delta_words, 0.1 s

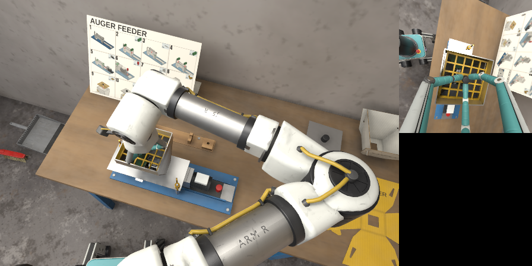R -127 718 323, -9 96 26, 56 -17 81, 15, tips 0 -13 199, 12 8 199, -12 7 199. Base. Camera 933, 4 89 46, 100 -4 0

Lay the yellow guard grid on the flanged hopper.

R right 0 open 5t500497500i502501500m498502500 B500500500
